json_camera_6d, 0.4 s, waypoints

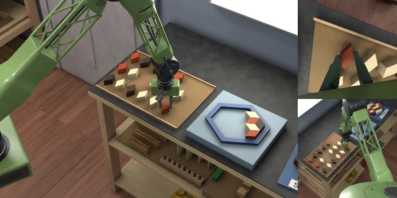R 70 34 2023, 4 71 71, -100 -2 7, 31. Base. Camera 1485, -4 -71 -70
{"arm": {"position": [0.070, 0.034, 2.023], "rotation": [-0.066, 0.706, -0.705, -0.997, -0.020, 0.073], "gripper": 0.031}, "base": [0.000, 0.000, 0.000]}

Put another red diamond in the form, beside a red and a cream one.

{"arm": {"position": [0.101, 0.006, 1.968], "rotation": [-0.138, 0.703, -0.698, -0.990, -0.069, 0.127], "gripper": 0.021}, "base": [0.000, 0.000, 0.000]}
